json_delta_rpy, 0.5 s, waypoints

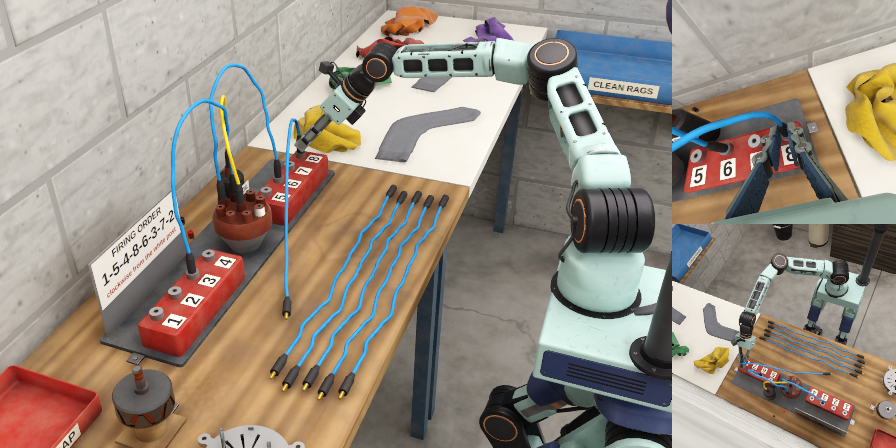R 715 -311 102, 64 2 -77, 0 -100 -3, 14. Base. Camera 52 1094 924, 32 -76 -56, -93 -38 -2

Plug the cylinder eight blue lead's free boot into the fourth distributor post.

{"arm": {"position": {"x": 0.0, "y": -0.1, "z": 0.0}, "grip": 0.21}}
